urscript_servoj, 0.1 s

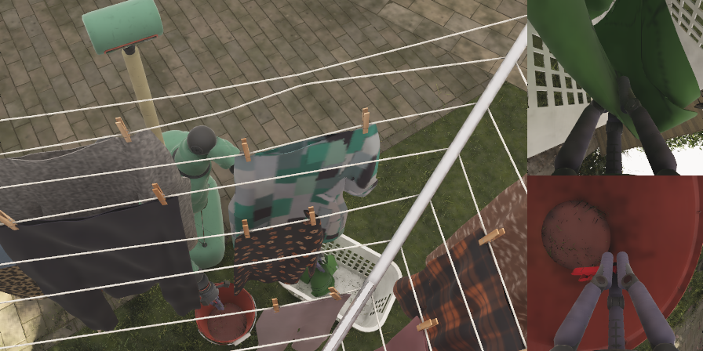R joints -10 111 30 24 -4 -13 58, 534 171 241, 47 39 -79, 58 53 61, 7. L joints 64 99 17 17 -26 -12 4, 414 691 226, 45 48 -75, -71 71 3, 10. Torso joints 26. Camera 1075 226 2554, -46 10 -88, 15 99 3
servoj([-0.1748, 1.9293, 0.5254, 0.4145, -0.0752, -0.2345, 1.0037]) # right
rq_move(239) # right
servoj([1.1093, 1.7310, 0.3015, 0.2983, -0.4534, -0.2103, 0.0650]) # left
rq_move(231) # left
set_torso([0.026])

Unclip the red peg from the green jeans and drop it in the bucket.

servoj([-0.1603, 1.9990, 0.4658, 0.3767, -0.0982, -0.2092, 1.0188]) # right
rq_move(254) # right
servoj([1.1083, 1.8089, 0.2350, 0.2849, -0.3827, -0.2080, -0.0103]) # left
rq_move(242) # left
